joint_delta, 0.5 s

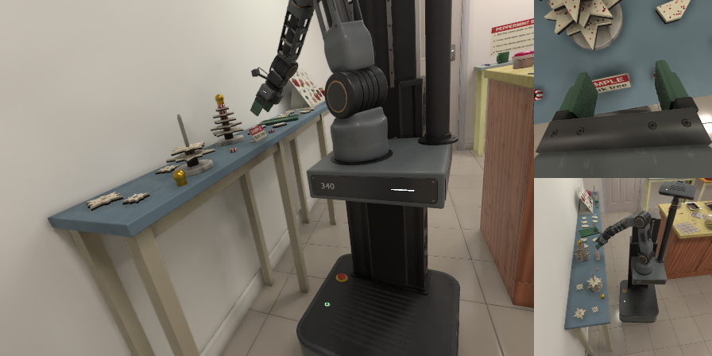R joints 121 5 126 -110 -27 -96, -107 -427 971, 6 -71 -70, -100 -9 1, 75. Torso joints 424. Base. Camera 752 226 1042, -74 -60 -32, -57 80 -20

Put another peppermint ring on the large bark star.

R560586411458469512500 B500500500
